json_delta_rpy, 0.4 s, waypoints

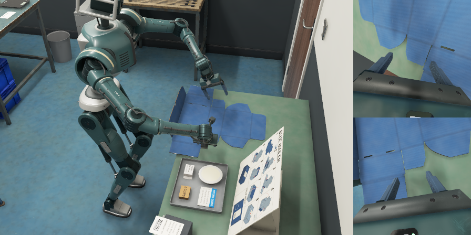R 568 -222 848, 0 55 -83, 100 0 0, 70. L 567 163 856, 44 0 -90, -90 0 -44, 98. Base. Camera 710 -1486 2080, -17 74 -65, 98 22 -1

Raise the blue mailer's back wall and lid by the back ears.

{"right": {"position": {"x": -0.2, "y": 0.1, "z": -0.4}}, "left": {"position": {"x": 12.1, "y": -2.3, "z": -5.1}, "rotation": {"roll": -0.3, "pitch": 24.6, "yaw": -0.5}, "grip": 1.00}}
